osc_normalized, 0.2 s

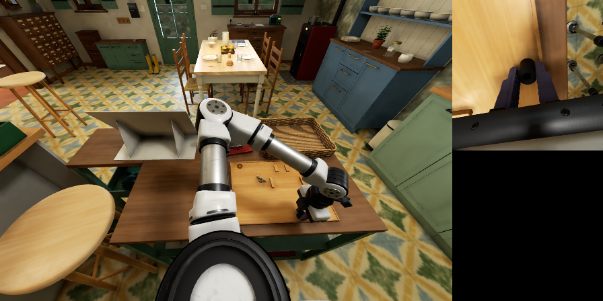R 451 -297 33, 0 0 -100, -100 -3 0, 23. Base. Camera 250 -3 609, 68 -3 -73, -4 -100 0

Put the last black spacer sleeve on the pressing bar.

[0.020, 0.023, 0.062, 0.000, 0.000, 0.000, 0.99, 0.000, 0.000, 0.000]
